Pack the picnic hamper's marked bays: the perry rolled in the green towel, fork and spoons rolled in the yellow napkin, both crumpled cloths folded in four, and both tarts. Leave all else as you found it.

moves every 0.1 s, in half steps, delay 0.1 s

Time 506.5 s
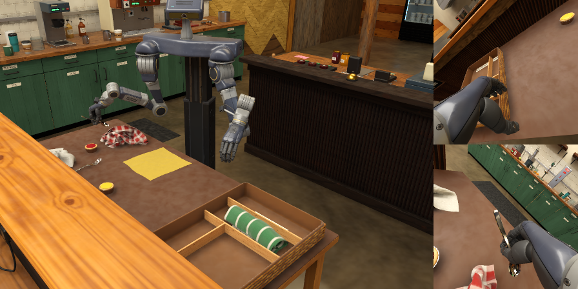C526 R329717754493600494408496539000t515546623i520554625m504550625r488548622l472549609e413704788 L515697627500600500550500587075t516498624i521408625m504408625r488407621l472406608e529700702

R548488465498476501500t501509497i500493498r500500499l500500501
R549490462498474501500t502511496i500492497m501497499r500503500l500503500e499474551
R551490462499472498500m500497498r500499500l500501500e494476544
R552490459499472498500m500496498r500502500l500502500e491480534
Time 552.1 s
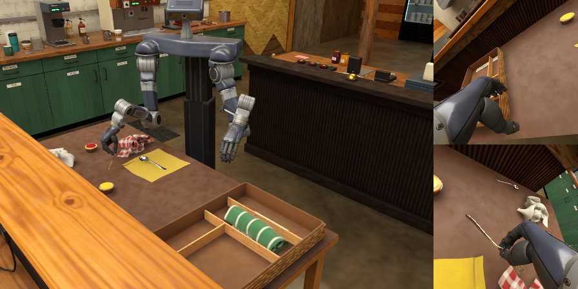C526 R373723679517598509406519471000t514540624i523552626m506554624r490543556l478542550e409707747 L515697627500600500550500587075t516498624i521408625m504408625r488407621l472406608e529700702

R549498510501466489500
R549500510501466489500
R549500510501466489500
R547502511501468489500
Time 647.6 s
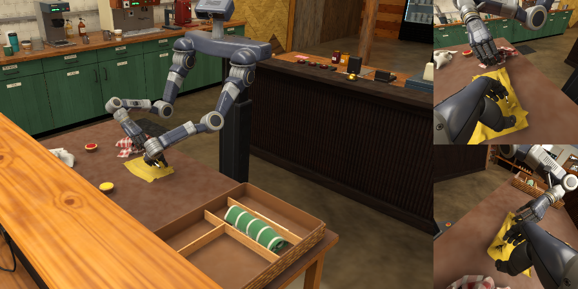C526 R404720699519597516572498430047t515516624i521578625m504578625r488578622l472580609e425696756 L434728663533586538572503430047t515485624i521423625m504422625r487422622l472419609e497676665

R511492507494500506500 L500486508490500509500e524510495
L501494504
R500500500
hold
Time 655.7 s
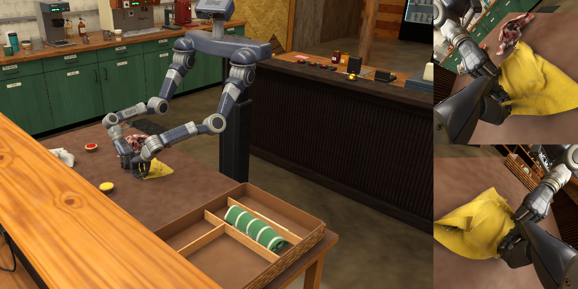C526 R392737671499600496571498430003t516540622i521557624m504559624r488555622l472557610e420687746 L414737648496600499571503430000t515462622i521447624m504446624r487449622l472446609e498678666

Rt500497501m500500501 Li500499501
Rm500499501r500499500l501499500 Lt500503501r500501500l500501500
hold
Rt500500501i500500501 Lt500500501m500501500
Rt500507498i500496499m500498499 Lt501494499i500503499m500502500
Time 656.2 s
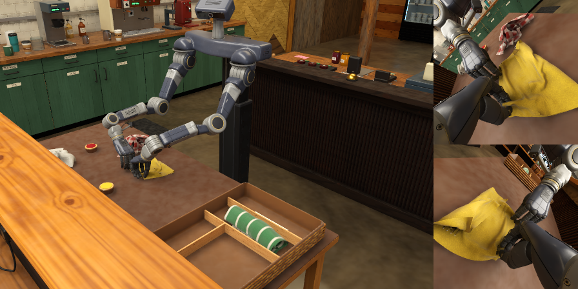C526 R392737671499600496571498430005t515537623i521557625m504558625r488553622l473555610e420687746 L414737648495600499571503430002t515464623i521447625m504446625r487451622l472448609e498678666

Rt501515495i499492497m500495498l500499500 L503504503t502486495i499507497m500505498
Rt502519492i499490496m500494497r500499500 Lt502481493i499510496m501506498r500501500l500501500
Rl500499500 Li499510496
Rr500499500 Ll500501500
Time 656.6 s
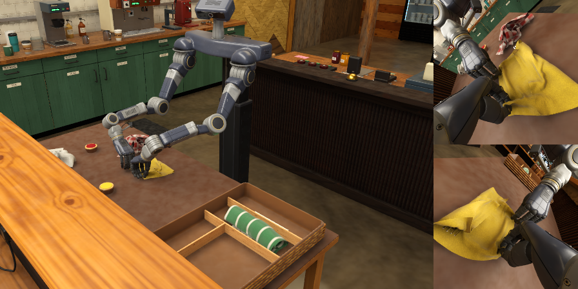C526 R392737671499600496571498430000t515543622i520555624m504553623r488553622l473554610e420687746 L414737648496600499571503430000t515461623i521448624m504450623r487451622l472449609e498679666

R502500501i500490496l500499500 Lt503482493i499511496m500503499r500502499l500502500
Rm500498500r500499500 Li499512496m500504499
R502500499 L501502504
R502500499i499489496 Lt503481492m500504498
Rt502515494l500499500 Lt503480492i499512495m500504498
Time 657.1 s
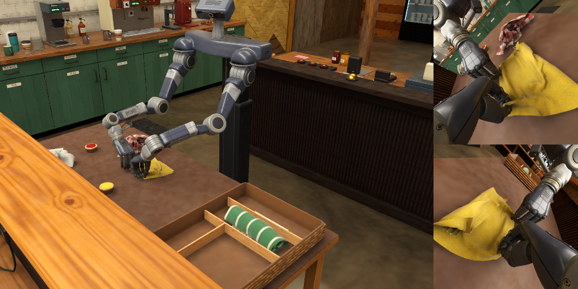C526 R392737670499600496571498430000t515544622i521555625m504551623r488551622l473553610e420687746 L414737649496600499571503430000t515461623i521448625m505451624r487453621l472451609e498679666

R502500501r500499500
hold
Ri499488496
Rt502515493m501498499
R501498502l500499500
R501490504498500501500t503516493r500499500 L503494503498500501500
R502480508497500503500 L505482503497500503500
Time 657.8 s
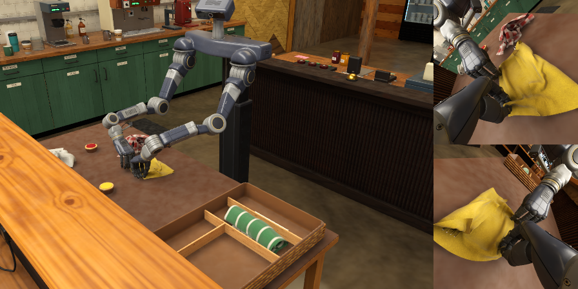C526 R392736670499600496571498430000t515544622i522555625m505551623r488550622l472552610e421687746 L414736649495600499571502430000t514461623i521448625m504452624r487453621l472451609e499679666

R503470511494500506500 L510472505495500506500t503480492i499513495m500504498
R507466515492500507500 L515470508492500507500
R507466517492500507500 L517472507492500507500e534514496
R507470515494500506500 L514474506494500508500
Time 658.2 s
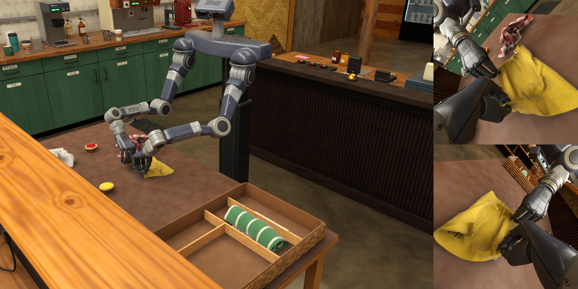C526 R393730672495599491571498430000t515544622i522555625m505551623r488549622l472552610e423691749 L416731649491599494571502430000t514460623i520448626m504452624r487453621l472451609e504682666

R502482508495500506500i498488495 L507484504495500506500i500514494
R501494504499500502500
R501500502 Lm501505498
hold
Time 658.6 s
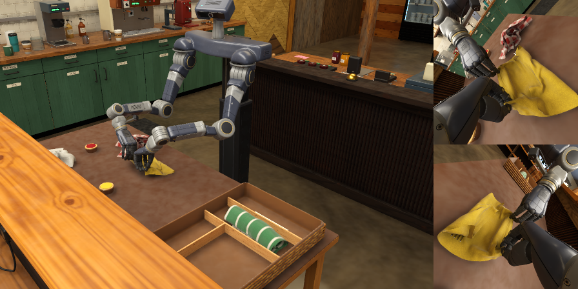C526 R393727674492599489572498430000t514545622i520555625m505551623r488549622l472552610e425693752 L417729650488599492571503430000t515459623i524448626m504452624r487453621l472451609e508684666

Ri500487495 Lt503482492i496513495
hold
hold
Li497514494
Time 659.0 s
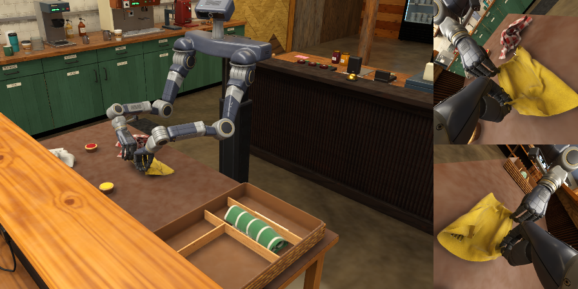C526 R393727674492599489572498430000t515545622i522555625m505551623r488549622l472552610e424693751 L417729650488599492571503430000t514458623i523448626m505452625r487453621l472451609e508684666

R505492509497500503500 L508494506497500503500t503481492
R515478521492500509500 L517486514492500509500
R523470528489500512500 L523480520489498512500
R524466530487502512500 L526476523487498512500
